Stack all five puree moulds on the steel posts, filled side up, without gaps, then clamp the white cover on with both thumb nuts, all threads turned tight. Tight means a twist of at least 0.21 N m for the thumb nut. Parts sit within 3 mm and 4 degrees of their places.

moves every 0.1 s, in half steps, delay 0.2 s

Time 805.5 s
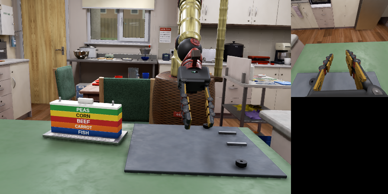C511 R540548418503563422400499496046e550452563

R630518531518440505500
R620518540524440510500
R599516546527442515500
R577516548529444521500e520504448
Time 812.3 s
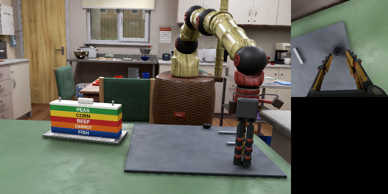C511 R573578432501600502473503404050e565475530

R499448502
R499458502
R499478504
hold
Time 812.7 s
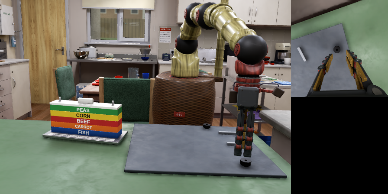C511 R573570432501600499473500404050e566469533

R499494502
hold
hold
R509508510
R520524513501500502500
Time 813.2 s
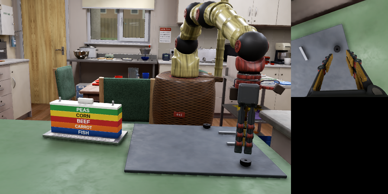C511 R573569432500600500473500404050e566467533

R523544514
R515552508
R506548507
R501534504
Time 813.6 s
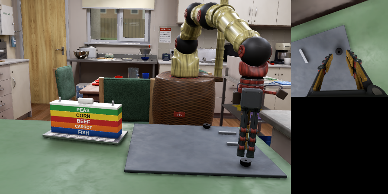C511 R576575433499600500473500404050e568471533

R499514504
hold
hold
R499496502498500501468
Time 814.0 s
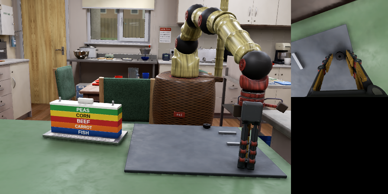C511 R577582433500600500473500404050e568474532

hold
hold
hold
hold
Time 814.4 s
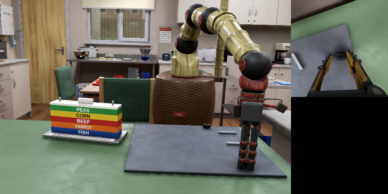C511 R577582433499600500473499404050e568473532

hold
hold
hold
hold
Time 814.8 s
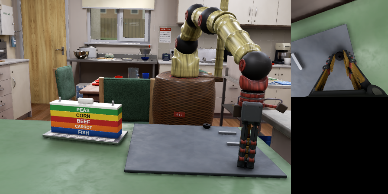C511 R577582433499600500473499404029e568473532

hold
hold
hold
R497472505
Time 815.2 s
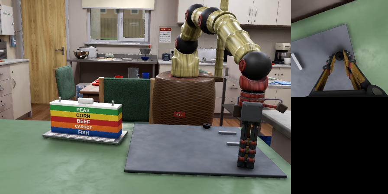C511 R577582433499600500473499404028e568473532

R495446506500496500500
R484414511500482500500
R467402524502464499500
R442402536500436500500
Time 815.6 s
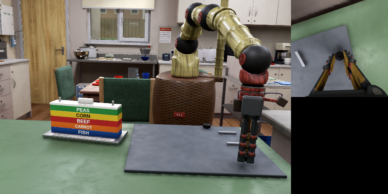C511 R576576434499600499475499403028e568470533

R420416548500414500500
R410436555502400499500
R406448555502394501500
R406454555501392502500
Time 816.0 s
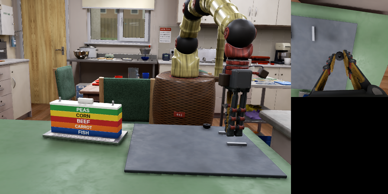C511 R564558441500600499522499402028e563454540

R406458557501392502500
R407458558501392502500
R404462557501392502500
R404466555501392502500
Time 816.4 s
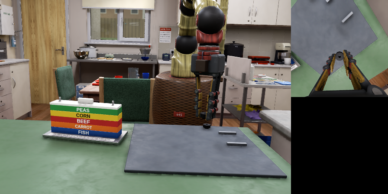C511 R543549452501600499587499451028e552440551

R404472557501394504500
R406474557501394504500
R406474557501392502500
R406478557501392502500
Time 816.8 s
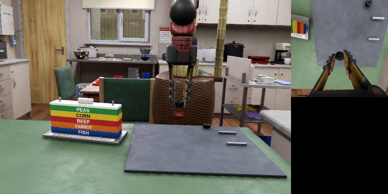C511 R524543463500600499597500523028e544433559

R404482557501392502500
R406484557501392502500
R406484557501392502500
R406486557501392502500
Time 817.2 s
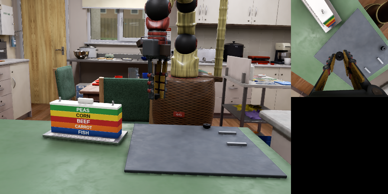C511 R507540472501600500563500578028e538429564

R408486556499394502500
R410488555499396502500
R414488554499400502500
R427488544501414504500
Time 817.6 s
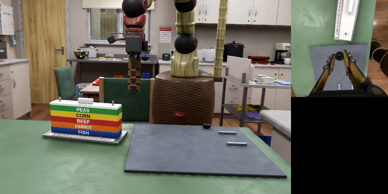C511 R488538483501600500493500600028e530426570

R445490533501434502500
R468494520501458502500
R484494511501478502500
R497494505501492502500
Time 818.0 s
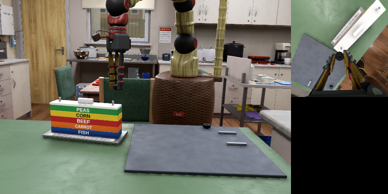C511 R474537491501600500440501580028e524425574

hold
hold
hold
hold
hold
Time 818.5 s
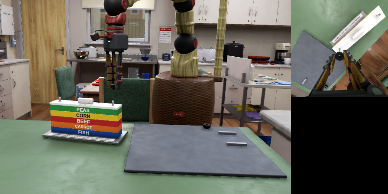C511 R473536491500600500438500578028e524425574

hold
R504498501
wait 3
R498516499
R493534496
